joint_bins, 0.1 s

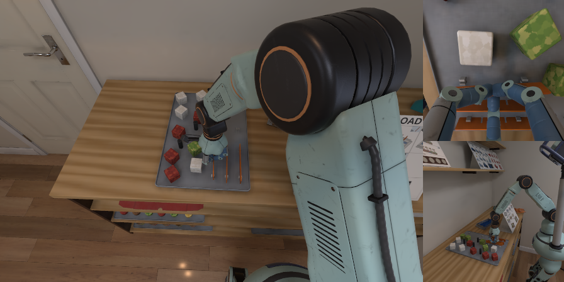R joints -34 36 107 -5 33 62, 399 275 50, 0 0 -100, 91 -41 0, 0, tips 0 -7 142, 6 1 142, -8 5 143. Torso joints 318. Base. Camera 39 221 698, 55 9 -83, 16 -99 0

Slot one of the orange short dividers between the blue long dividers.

130 122 128 129 134 126 54 128 128 128 128 128 128 128 128 128 128 128 128 128
